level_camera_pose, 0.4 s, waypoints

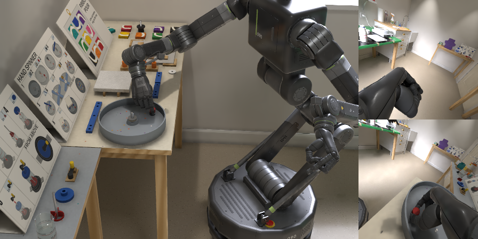R -104 1118 1671, 23 97 -2, 11 -5 -99, 7, tips 20 30 125, 16 60 125, 7 45 63, -10 43 56, -22 42 51. L 389 997 1167, -65 57 -50, -61 0 79, 0, tips 21 -44 81, 17 -48 124, 6 -44 74, -10 -41 66, -22 -39 60. Base. Camera 1162, 0 57 82, 100 0 0
R474779668523597498511495401007t500500500i500500500m500500500r500500500l500500500 L597749542435557450439500579000t500500500i500500500m500500500r500500500l500500500 B500500500

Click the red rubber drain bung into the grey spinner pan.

R474782668523597498511495401000t499533486i506470485 Li499500500r500501500
